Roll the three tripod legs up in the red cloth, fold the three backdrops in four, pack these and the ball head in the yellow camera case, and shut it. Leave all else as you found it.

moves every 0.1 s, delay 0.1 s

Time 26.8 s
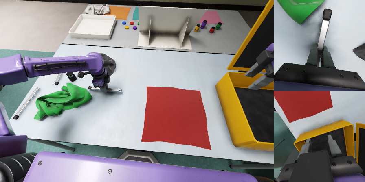C557 R610592317500600500526500597050e637565243 L458649347500600501512499599017e397563298 E506557

L525482495
L532491494
L539497492
L545499491e528497518
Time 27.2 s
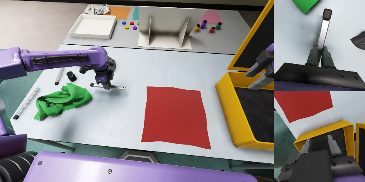C557 R610592317500600500526500597050e637565243 L465641346500600500512500599017e400559300 E506557

L550500489500499499500
L555500489
L559500488
L563499487e549497519
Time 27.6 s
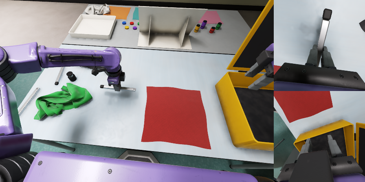C557 R610592317500600500526500597050e637565243 L478641343500600500512500599017e410557306 E506557

L565499486e552499517
L567499486e555502515
L568499486e558503512
L568500486e559503508
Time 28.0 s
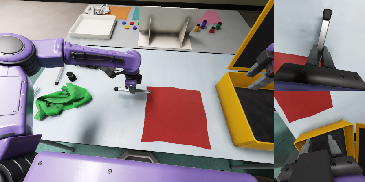C557 R610592317500600500526500597050e637565243 L501641338500600500512500599017e427556312 E506557

L568500486500499499500e559504504
L567500487e558505500
L564499487e558507497
L562499488e556510494
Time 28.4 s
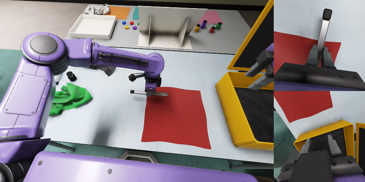C557 R610592317500600500526500597050e637565243 L523641334500600500511500599017e447557314 E506557

L558500489e553512491
L554503490e549518490
L548510491e544523489
L541519492
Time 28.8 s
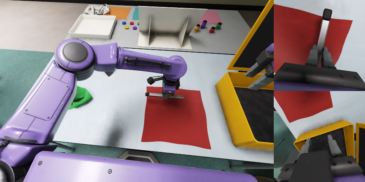C557 R610592317500600500526500597050e637565243 L542641330500600499511501599017e465561311 E506557

L532524494
L522522497
L513515499
hold
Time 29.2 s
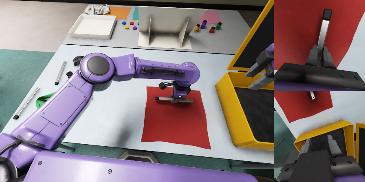C557 R610592317500600500526500597050e637565243 L554647328500600499511501599017e476569307 E506557

hold
hold
L500500500
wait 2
L500502500
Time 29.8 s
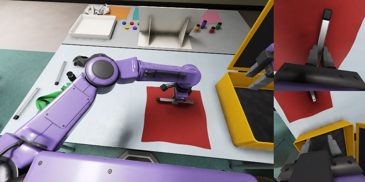C557 R610592317500600500526500597050e637565243 L556649328500600500511500599017e478570307 E506557

L500504500
L500507500
L500508500500500501500
L500508499
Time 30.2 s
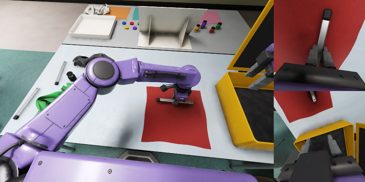C557 R610592317500600500526500597050e637565243 L556651328500600500511500599017e478571306 E506557

L500507500
hold
L499502500
hold
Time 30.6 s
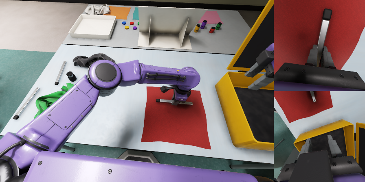C557 R610592317500600500526500597050e637565243 L556653328499600500511500599017e479572306 E506557

hold
hold
L500500500500500500515
hold
hold
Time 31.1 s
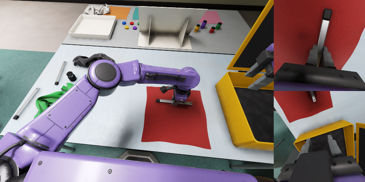C557 R610592317500600500526500597050e637565243 L556653328500600500511500599019e479572306 E506557

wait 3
L500494500
L499487500500500500506
L499474500
L497465500500499500504e491483504
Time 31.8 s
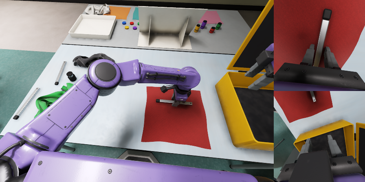C557 R610592317500600500526500597050e637565243 L556652327499600500511500599037e479572306 E506557

L495463501500496500500e489481504
L491466501500493500500e487481505
L485472504500490500500e483478505
L478476505499488500500e478476506
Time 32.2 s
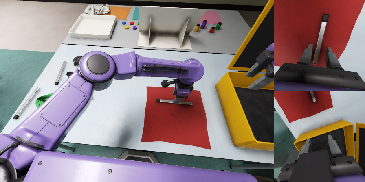C557 R610592317500600500526500597050e637565243 L555641328500600500507500600041e476565307 E506557

L469479508499486500500e471476508
L462481510499485500500e465478509
L455482512500485500500e458479509
L450483514500485500500e454479507
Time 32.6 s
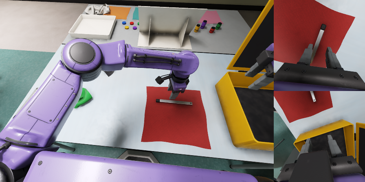C557 R610592317500600500526500597050e637565243 L548634330500600500495500600041e467557310 E506557

L444484515500485501500e450480505
L440486516499485501503e447482502
L436488518499485501500e444484499
L433489519499485500500e443486496
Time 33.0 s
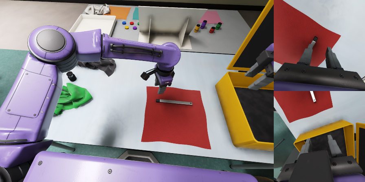C557 R610592317500600500526500597050e637565243 L529628335500600500476500597043e451551312 E506557

L430490520499485500500e442489493
L429491520500485501500e442492490
L429492520500485501500
L429494520500485501500
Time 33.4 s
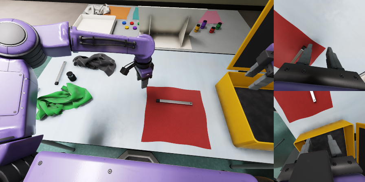C557 R610592317500600500526500597050e637565243 L508624341501600500460500592044e432547310 E506557

L430495520499486500500e451499483
L432496520499486500500e454502482
L434497519499485501500e459505483
L438498519500485501500
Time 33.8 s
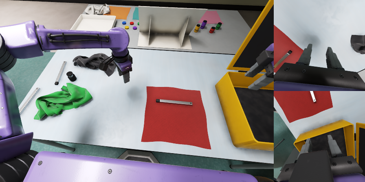C557 R610592317500600500526500597050e637565243 L485622348501600500446500584044e416546305 E506557

L440500518500484501500
L442500518500484501500
L441501519500484501500e473508484
L440501520500484501500
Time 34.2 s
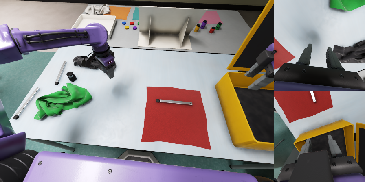C557 R610592317500600500526500597050e637565243 L465622354501600500432500573044e404547299 E506557

L439501520500483500500
L438501520500483500500
L438501521500483500500
L438501521500484501500e487508491
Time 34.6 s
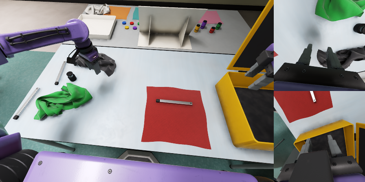C557 R610592317500600500526500597050e637565243 L446622360501600500419501559044e397550294 E506557

L438502522500484501500e489510493
L439503521500483501500e491511495
L440503521500483500500
L441503520500483500500
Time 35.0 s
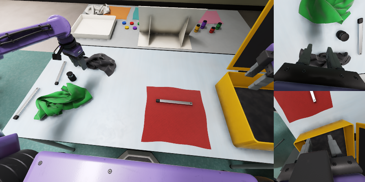C557 R610592317500600500526500597050e637565243 L426623367500600500410501543044e393553291 E506557

L443503520500484501500
L446503519500484501500
L449503518501484501500
L452504517501483501500
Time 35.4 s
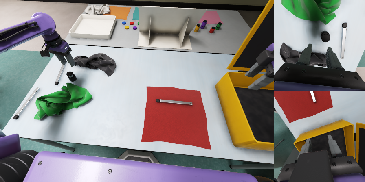C557 R610592317500600500526499597050e637565243 L407624374501600499403501526044e393555292 E506557

L455505515501483501500
L459506514500484501500
L463512513500487500500
L468521511500490500500
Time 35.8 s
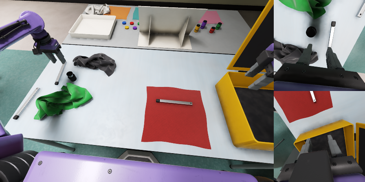C557 R610592317500600500526499597050e637565243 L392625379500600500400500507044e396558296 E506557

L473532509501493500500
L479539508501495501500
L485536506
L490527504500498501500
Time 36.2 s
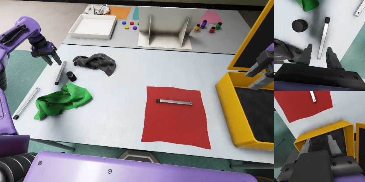C557 R610592317500600500526499597050e637565243 L382634382501600499400501497044e401565301 E506557

L496515502
L498507501
hold
L500501500501500500500
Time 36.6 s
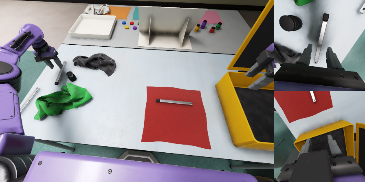C557 R610592317500600500526500597050e637565243 L380641383500600499400500495044e404571304 E506557

L500500500
hold
hold
L500505500500500500497
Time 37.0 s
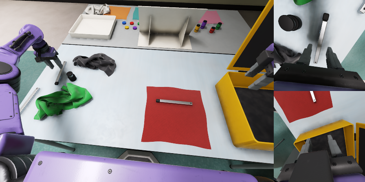C557 R610592317500600500526500597050e637565243 L380641383500600500400500495044e403571304 E506557

L501512500500500500491
L501522500
L500528500500500500497
L500528499
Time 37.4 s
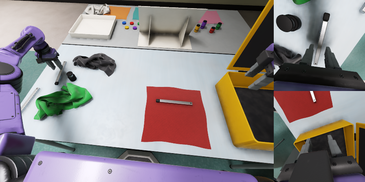C557 R610592317500600500526500597050e637565243 L380644383500600500400500495035e404572304 E506557

L500524499
hold
L500507500
hold
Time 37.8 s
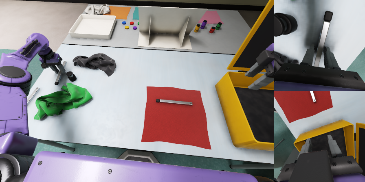C557 R610592317500600500526500597050e637565243 L380652383500600500400500495032e406578305 E506557

hold
hold
L500500500500500500468
hold
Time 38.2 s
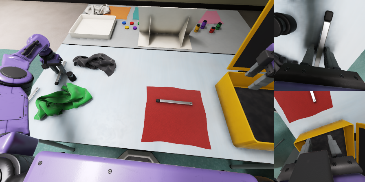C557 R610592317500600500526500597050e637565243 L380653383500600500400500495032e407578306 E506557

hold
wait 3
L500494500
L500487499
Re500500500 L500473498e487482493
